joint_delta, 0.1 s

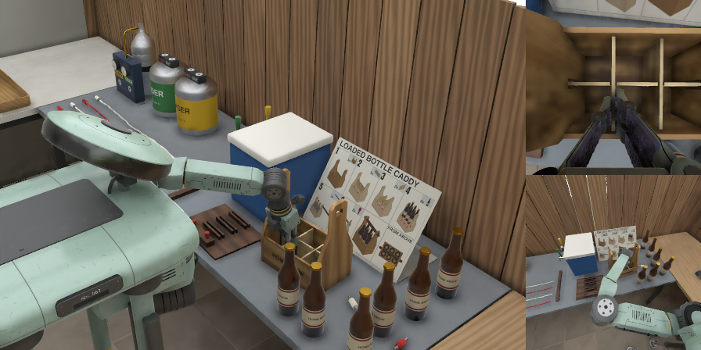R joints -75 105 91 116 89 71 -47, 714 130 92, 27 2 -96, 8 -100 0, 4. Torso joints 618. Base. Camera -289 -997 1261, 53 66 -53, 78 -62 0

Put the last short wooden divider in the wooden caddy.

R501497506502507496498496 B500500500
